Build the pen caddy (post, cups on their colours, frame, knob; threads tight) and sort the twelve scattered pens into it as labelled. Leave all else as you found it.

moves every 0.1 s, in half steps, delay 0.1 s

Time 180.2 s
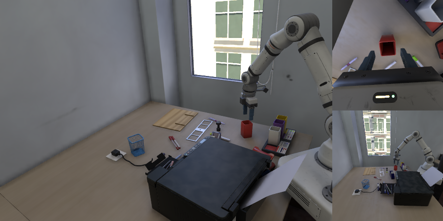C527 R597674554500600500514500401065e623548494

hold
hold
R500500498
hold
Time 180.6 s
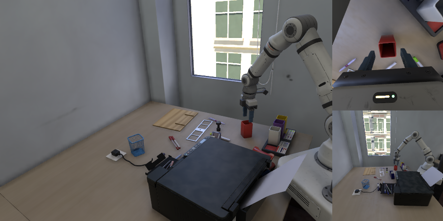C527 R597676554500600500514500401065e623549496

R500508498
R498524498
R496540498
R496546500
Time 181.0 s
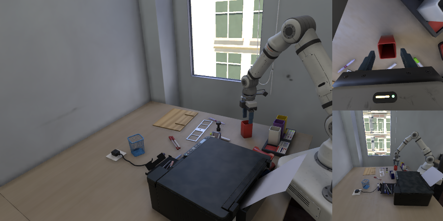C527 R596680554500600500514500401065e622550497

R498542500
R500532500
R500520500
R500508498
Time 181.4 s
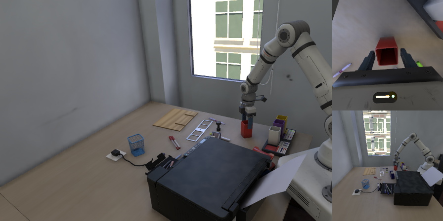C527 R596688554500600500514500401065e619554502

hold
hold
R500500500500500500481
hold
hold
